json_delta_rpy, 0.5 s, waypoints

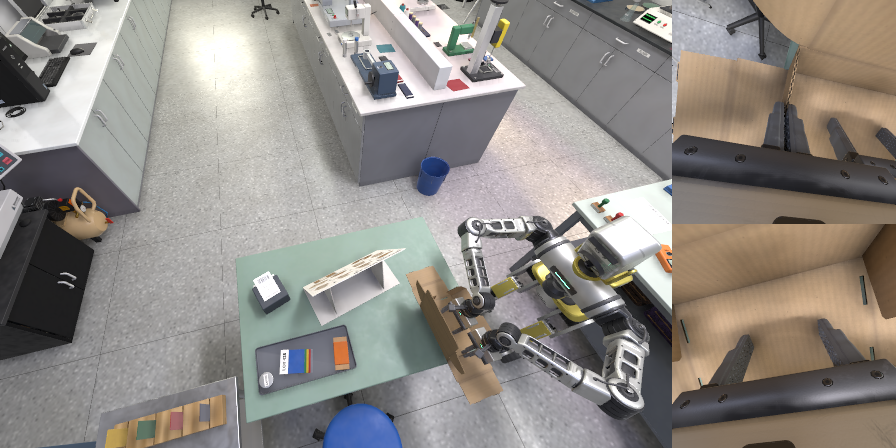R 522 -27 18, 39 0 -92, -1 -100 0, 80. L 535 103 65, 36 0 -93, -2 -100 -1, 3. Base. Camera 1051 132 1241, -17 -53 -83, -95 32 -1

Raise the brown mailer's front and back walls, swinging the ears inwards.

{"right": {"position": {"x": 0.1, "y": -1.1, "z": -12.8}, "rotation": {"roll": 0.0, "pitch": 1.0, "yaw": -0.6}, "grip": 0.73}, "left": {"position": {"x": -6.6, "y": -0.6, "z": -20.4}, "rotation": {"roll": -0.4, "pitch": 1.1, "yaw": -0.7}}, "base": {"forward": 0.3, "left": -0.1, "turn_left": 0.0}}
